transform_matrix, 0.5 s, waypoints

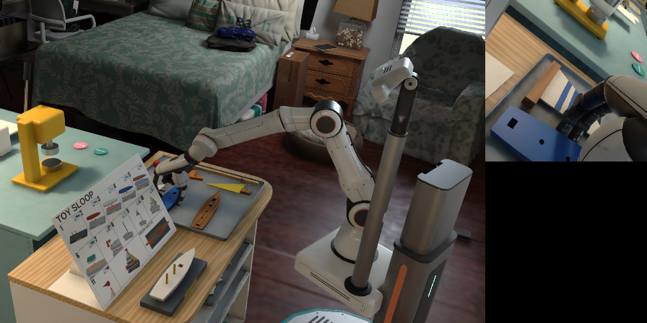R 637 396 26, 0 0 -100, 90 43 0, 55, tips 21 28 177, 34 104 178, 9 105 178, -14 57 94, -31 56 85. Base. Camera -617 1375 1070, 59 -65 -48, -70 -71 9
matrix: -0.431 0.902 -0.002 0.637 0.902 0.431 0.000 0.396 0.001 -0.002 -1.000 0.026; gripper: 0.055; thumb: 0.021 0.028 0.177; index: 0.034 0.104 0.178; middle: 0.009 0.105 0.178; ring: -0.014 0.057 0.094; little: -0.031 0.056 0.085
base: 0.000 0.000 0.000

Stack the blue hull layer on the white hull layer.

matrix: -0.431 0.902 -0.002 0.637 0.902 0.431 0.000 0.395 0.001 -0.002 -1.000 0.032; gripper: 0.038; thumb: 0.022 0.039 0.176; index: 0.033 0.099 0.178; middle: 0.009 0.098 0.177; ring: -0.014 0.057 0.087; little: -0.029 0.057 0.078
